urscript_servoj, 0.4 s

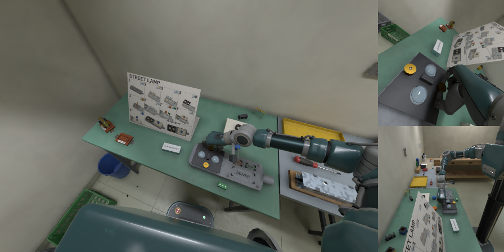R joints 74 49 -110 110 81 -28 -20, 423 -42 894, 0 2 -100, 21 98 2, 10, tips 16 30 106, 18 65 109, 7 45 63, -10 43 56, -22 41 51. Torso joints 800. Base. Camera 124 12 1511, 56 12 -82, 20 -98 0
servoj([1.2980, 0.8519, -1.9132, 1.9161, 1.4217, -0.4845, -0.3548])
rq_move(229)
set_thumb([0.016, 0.030, 0.106])
set_index([0.018, 0.065, 0.109])
set_middle([0.007, 0.045, 0.063])
set_ring([-0.010, 0.043, 0.056])
set_little([-0.022, 0.041, 0.051])
set_torso([0.800])
set_base([0.000, 0.000, 0.0000])

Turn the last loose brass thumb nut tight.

servoj([1.2871, 0.8613, -1.9058, 1.9351, 1.3172, -0.4841, -0.2251])
rq_move(255)
set_thumb([0.019, 0.045, 0.099])
set_index([0.021, 0.048, 0.099])
set_ring([-0.011, 0.043, 0.056])
set_little([-0.021, 0.041, 0.051])
set_base([0.000, 0.000, -0.0005])
